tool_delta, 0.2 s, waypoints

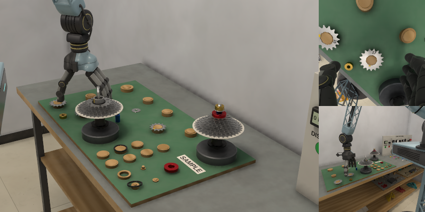R -263 657 1484, 2 100 -1, 99 -2 -15, 148, tips 0 -87 177, 30 84 178, 0 84 179, -30 84 178. Camera 740, 0 42 91, 100 -1 0

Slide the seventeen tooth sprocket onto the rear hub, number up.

R500500507500500500482t500510500i500490500m500490500r500490500
